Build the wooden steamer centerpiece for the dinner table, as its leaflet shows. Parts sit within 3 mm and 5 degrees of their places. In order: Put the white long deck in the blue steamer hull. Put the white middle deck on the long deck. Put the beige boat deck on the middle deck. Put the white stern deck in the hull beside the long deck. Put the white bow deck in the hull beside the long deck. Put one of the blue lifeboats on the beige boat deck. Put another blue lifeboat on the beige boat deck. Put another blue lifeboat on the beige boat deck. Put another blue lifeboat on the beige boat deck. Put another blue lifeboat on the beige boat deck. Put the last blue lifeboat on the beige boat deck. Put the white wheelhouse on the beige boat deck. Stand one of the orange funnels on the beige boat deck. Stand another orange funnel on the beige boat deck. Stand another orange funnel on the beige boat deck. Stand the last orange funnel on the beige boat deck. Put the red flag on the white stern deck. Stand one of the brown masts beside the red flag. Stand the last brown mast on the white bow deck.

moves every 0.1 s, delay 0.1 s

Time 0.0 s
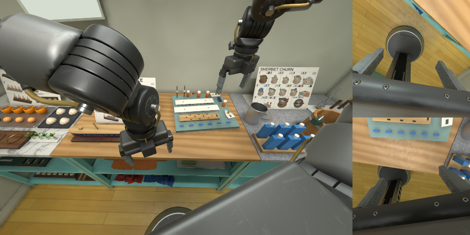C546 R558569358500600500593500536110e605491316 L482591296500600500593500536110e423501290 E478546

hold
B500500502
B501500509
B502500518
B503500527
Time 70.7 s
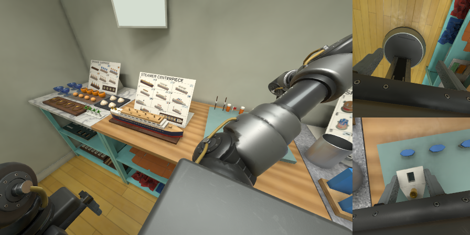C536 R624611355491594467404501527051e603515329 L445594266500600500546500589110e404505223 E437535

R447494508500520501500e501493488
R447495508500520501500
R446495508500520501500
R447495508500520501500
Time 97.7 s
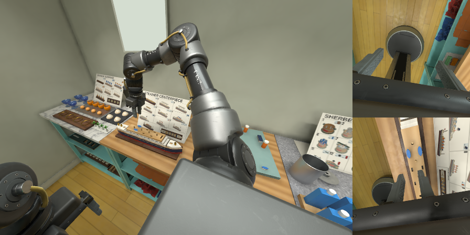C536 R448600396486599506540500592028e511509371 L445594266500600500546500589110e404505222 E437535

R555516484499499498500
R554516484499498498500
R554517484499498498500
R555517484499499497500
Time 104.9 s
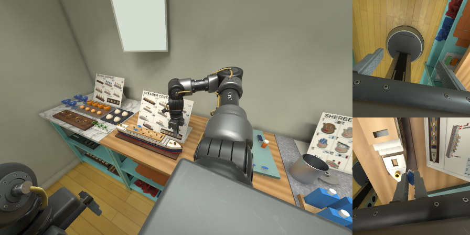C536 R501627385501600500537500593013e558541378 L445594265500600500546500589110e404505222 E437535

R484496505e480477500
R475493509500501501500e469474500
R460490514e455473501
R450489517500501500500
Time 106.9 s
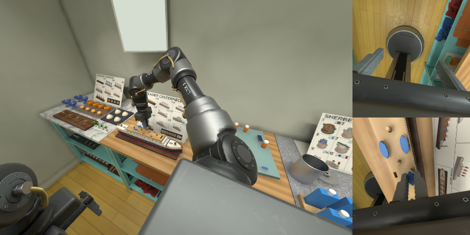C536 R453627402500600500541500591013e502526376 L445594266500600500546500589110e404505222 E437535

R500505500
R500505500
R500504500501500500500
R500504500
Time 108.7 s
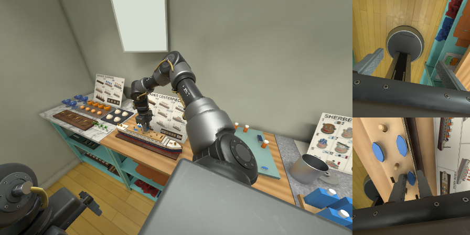C536 R453633402500600501542500591024e502530377 L445594265500600500546500589110e404505222 E437535

R501486499500500500504
R508478497
R519473493
R533477488500499500500
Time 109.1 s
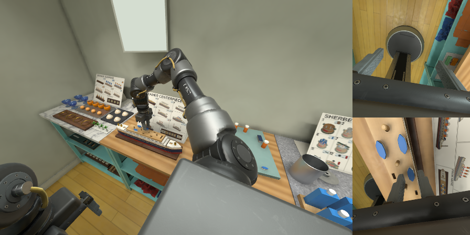C536 R454628402500600501542499591028e504526377 L445594265500600500546500589110e404505222 E437535

R547487484
R555496482499499499500
R556502482499499499500
R555507482499498499500
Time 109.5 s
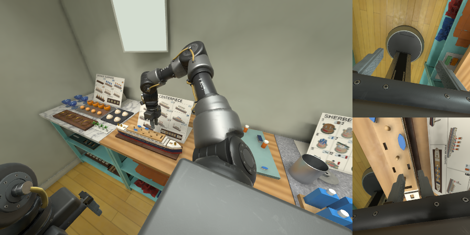C536 R471621396499600501541499591028e523522378 L445594266500600500546500589110e404505223 E437535

R554509481
R548509483500499500500
R540507486500499500500
R535506488500499499500
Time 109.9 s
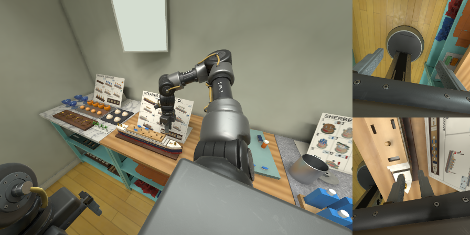C536 R492624389499600501539500592028e548530379 L445594266500600500546500589110e404505222 E437535

R532506489e534525495
R530506489500499499500e528508491
R529505490500499499500e521486488
R530504490500499499500e517473485
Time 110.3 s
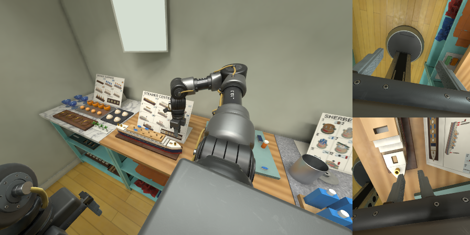C536 R505627384499600500537500593028e563539376 L445595265500600500546500589110e404505222 E437535

R536505487e519468481
R546507484500499500500
R553508482500499500500
R556509481499499500500
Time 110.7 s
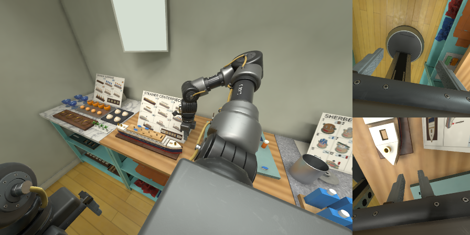C536 R520629379500600501536499593028e571526368 L445594266500600500546500589110e404505222 E437535

R555509481499499500500
R554509481500499500500
R554509481500498499500
R555509481
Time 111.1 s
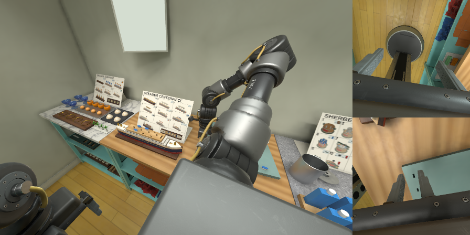C536 R542633371499600500534500594028e581516357 L445594266500600500546500589110e404505222 E437535

R555509481
R554509482500499500500
R555509481
R554509481500498500500
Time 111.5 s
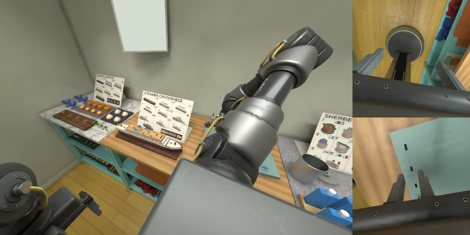C536 R565637363500600500533500595028e590513345 L445594265500600500546500589110e404505222 E437535

R553509482
R549508483
R540506486500499499500
R528504490
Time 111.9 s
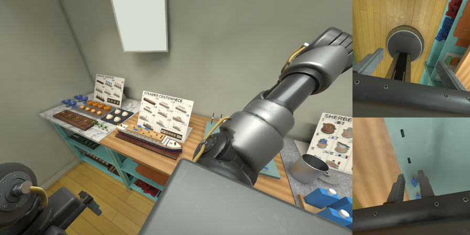C536 R586641356500600501531500595028e598513335 L445594266500600500546500589110e404505222 E437535

R516502494
hold
hold
R500500500
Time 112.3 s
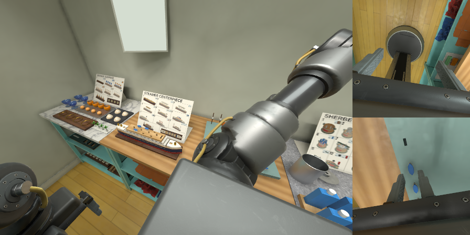C536 R594642353500600501530499595028e600513331 L445594266500600500546500589110e404505222 E437535

hold
hold
R500500500
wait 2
R500509500e505510501
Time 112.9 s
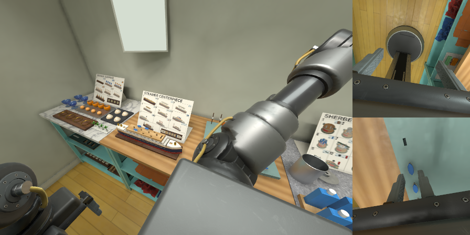C536 R594642353500600500530499595028e600513331 L445594266500600500546500589110e404505222 E437535

R500517500499501501500
R500522500
R500521500500501500500
R499517500
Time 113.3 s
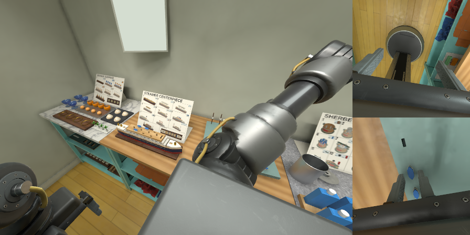C536 R594649353499600500531501595028e602519333 L444594266500600500546500589110e404505222 E437535

R499511500
R500505499
hold
hold
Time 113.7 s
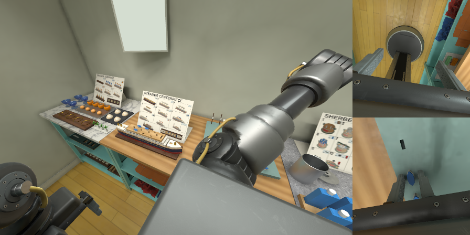C536 R594653353500600500531500595028e603524335 L445594266500600500546500589110e404505222 E437535

R500500500500500500479
hold
hold
hold
hold
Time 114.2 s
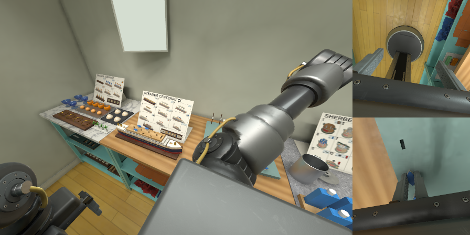C536 R594653353500600500531500595014e603524335 L445594265500600500546500589110e404505222 E437535

hold
hold
hold
R500490500
R497480501
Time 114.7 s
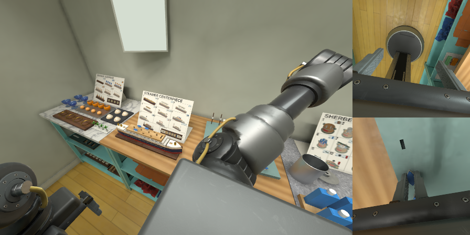C536 R594653353500600500531500595013e603524335 L445594265500600500546500589110e404505222 E437535

R485471506500501500500
R471467511
R459470517
R452478521500501500500
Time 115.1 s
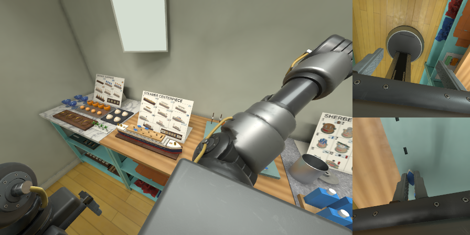C536 R589642356500600500532500595013e599515334 L444594266500600500546500589110e404505223 E437535

R447485523
R447489524
R446491523500501501500e480505528
R445492523e481508528
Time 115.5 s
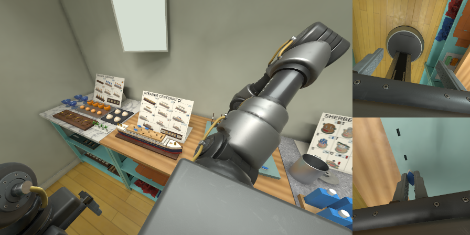C536 R568635365500600500533500594013e590510343 L445594265500600500546500589110e404505222 E437535

R445492523500501500500e479511529
R446492523500501500500
R446492522500502500500
R445492520
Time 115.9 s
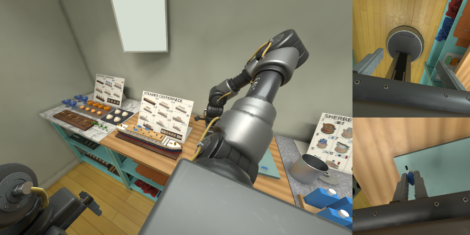C536 R546632375500600500535500594013e581515355 L445594265500600500546500589110e404505222 E437535

R445492519
R445492517500501500500
R448493515
R451493513501501500500
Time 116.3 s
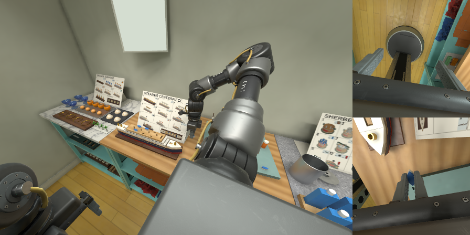C536 R523628383500600499536501593013e571524367 L445594266500600500546500589110e404505222 E437535

R455494511
R460494509501501501500e470518517
R463494508e465490510
R460493507e455470505
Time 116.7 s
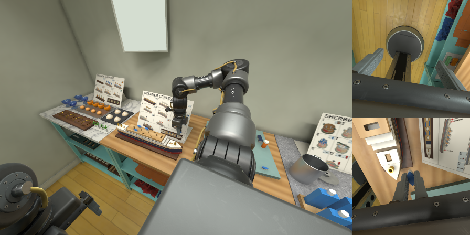C536 R505626387501600500538500593013e560535376 L445594265500600500546500589110e404505222 E437535

R451492506500501501500
R443491506
R439491506
R439493505500500501500
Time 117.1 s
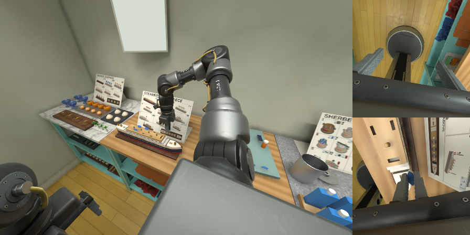C536 R487623390501600500539500592013e539524378 L445594266500600500546500589110e404505223 E437535

R440495504500501501500
R441499503
R444507503501501501500e446507494
R455514503e456514496
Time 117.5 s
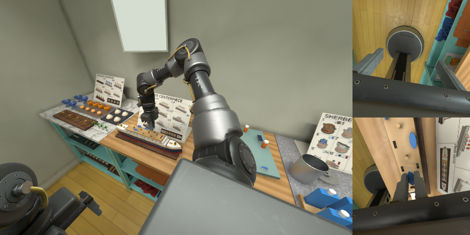C536 R462622392501600499540500592013e513520376 L445594266500600500546500589110e404505222 E437535

R473517502
R488514501
R497508501
hold
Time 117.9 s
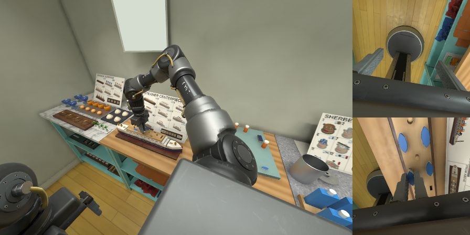C536 R450628393500600500541500591013e501525375 L445594265500600500546500589110e405505222 E437535

hold
hold
hold
hold
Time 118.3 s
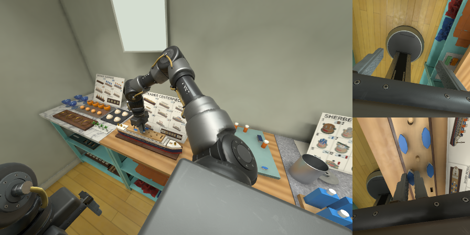C536 R449629393500600500541500591013e500525376 L445594266500600500546500589110e404505222 E437535

R500500500
R499502500
R499504500499500499500
R499505500
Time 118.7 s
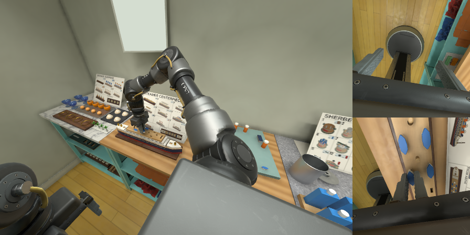C536 R449629393500600500541500591013e499526376 L445594266500600500546500589110e404505222 E437535

R500504500
R500504500
R501504499
R500505499
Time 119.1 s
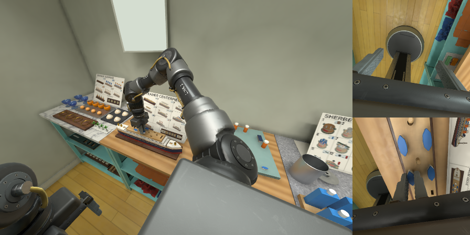C536 R449631393501600499541500591013e498527376 L445594266500600500546500589110e404505222 E437535

hold
R500502500
R500500500
hold
hold
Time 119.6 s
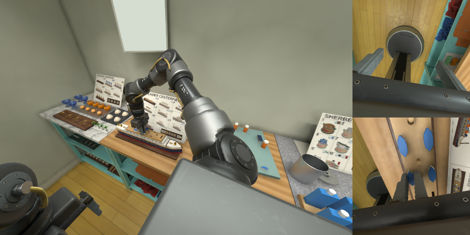C536 R449632393501600499541500591013e498528376 L445594266500600500546500589110e404505222 E437535

R500500500500500500511
hold
hold
hold
R500497500
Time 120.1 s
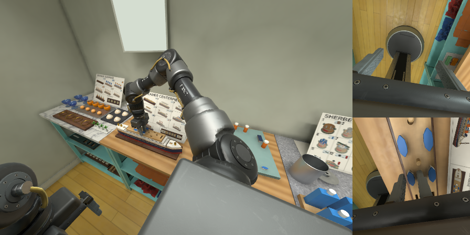C536 R449632393501600499541500591024e498528376 L445594265500600500546500589110e404505222 E437535

R500489500
R504481498500500500504
R514473495
R528473492500499499500
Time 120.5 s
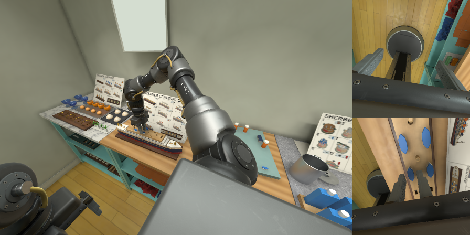C536 R450627393500600499541500591027e500525375 L445594265500600500546500589110e404505222 E437535

R543481488
R553492486499499498500
R558500485499499498500
R558504485499499498500
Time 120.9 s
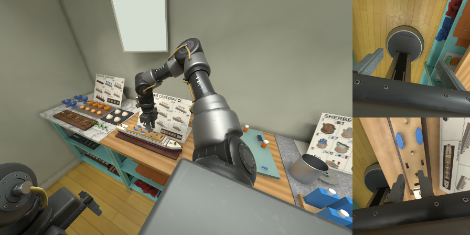C536 R468621388502600499540500592028e516519377 L444594266500600500546500589110e404505222 E437535

R558507484499499498500
R558508484499499497500
R558509484
R557509485500499498500e552515494
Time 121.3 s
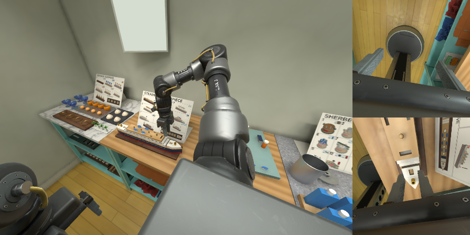C536 R491623381504600498538500592028e540524378 L445594266500600500546500589110e404505222 E437535

R555509485499498498500e544500488
R555508484e536487482
R556508484499499497500e533479479
R558508484e530476476
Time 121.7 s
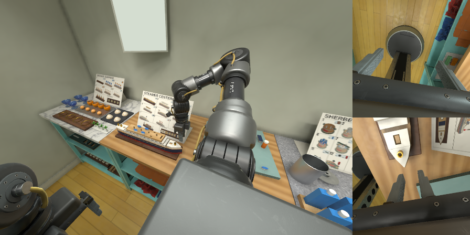C536 R514627375506600497536500593028e559526374 L445594265500600500546500589110e404505222 E437535

R558508484500499498500
R558508484499499498500
R557508484499499498500
R558508484499499498500
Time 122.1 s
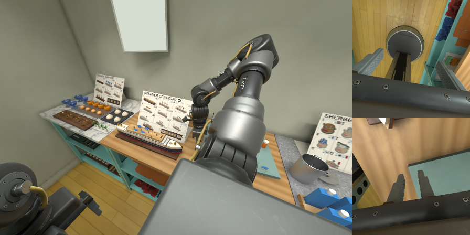C536 R537631368508600497535500594028e571517364 L444594266500600500546500589110e404505222 E437535

R558508484499499498500
R558508484499499498500
R557508484500499498500
R557508484500499497500
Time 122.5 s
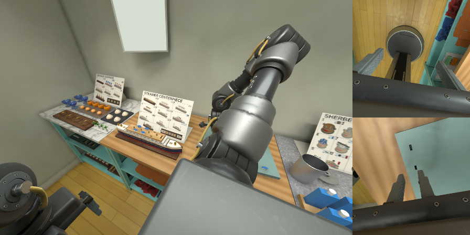C536 R561634362511599496533500594028e580511354 L445594266500600500546500589110e404505222 E437535

R557508484
R557508484499499498500
R557508484499499498500
R556508484499499498500
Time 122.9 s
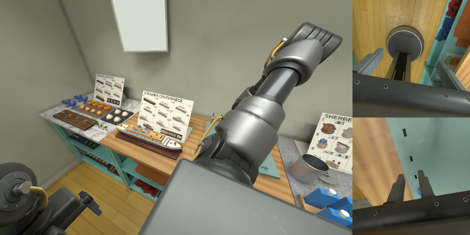C536 R584638355513599495532500595028e588510344 L445594266500600500546500589110e404505222 E437535

R554508485500499498500
R547506487500499498500
R536504490e513505486
R523502494
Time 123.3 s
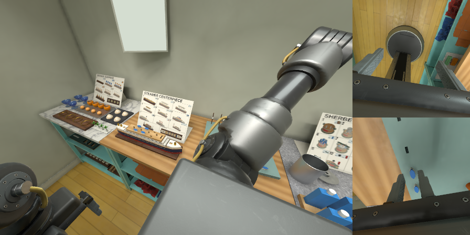C536 R605641349516599495531500595028e595511337 L444594266500600500546500589110e404505222 E437535

R510501497
hold
hold
R500500500
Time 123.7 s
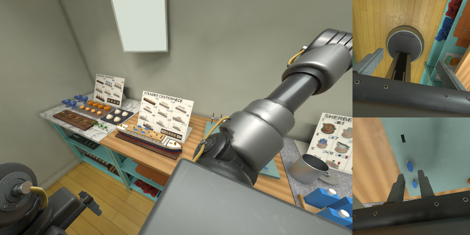C536 R609642348516599495531500595028e598512334 L445594266500600500546500589110e404505222 E437535

hold
R500506499
R499514499
R499520500
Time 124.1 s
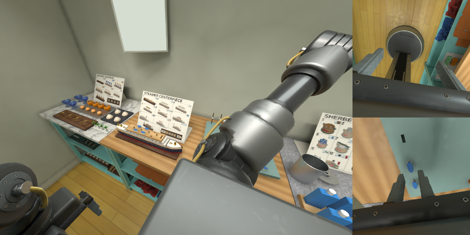C536 R609643348516599495531500595028e598513335 L445594266500600500546500589110e404505223 E437535

R500522500499501500500
R500518500
R499513499
R500507499
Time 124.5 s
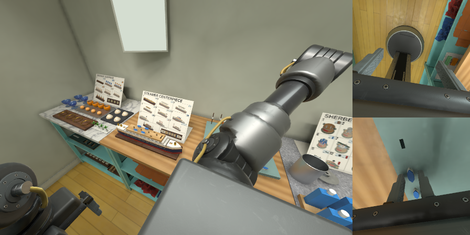C536 R609651348516599494531501595028e600520339 L444594265500600500546500589110e404505222 E437535

hold
hold
R500499500500500499479
hold
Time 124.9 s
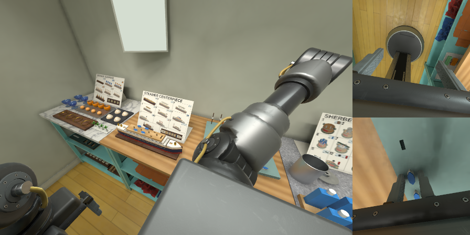C536 R609653348516599494531501595028e600522340 L445594266500600500546500589110e404505222 E437535

hold
hold
hold
hold
hold
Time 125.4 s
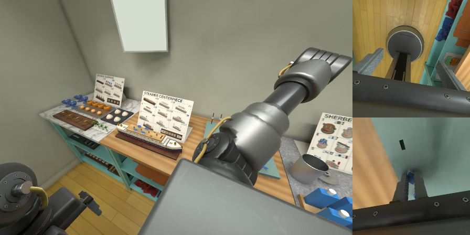C536 R609652348517598494531500595013e600522340 L445594266500600500546500589110e404505222 E437535

hold
R498492500
R494484502
R479479507
R463479512
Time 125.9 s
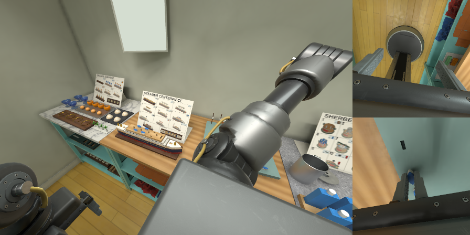C536 R607648349517598494531500595013e598519339 L444594265500600500546500589110e404505222 E437535

R452482515500501500500
R448485517
R446488518500502501500
R446489518e482500520
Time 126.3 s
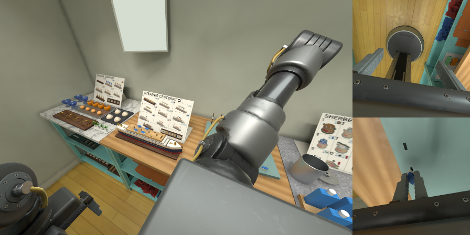C536 R588641355517598494532500595013e591513344 L445594265500600500546500589110e404505222 E437535

R445490517e482503521
R446490517500501500500e481505522
R446490517
R446490518500501500500
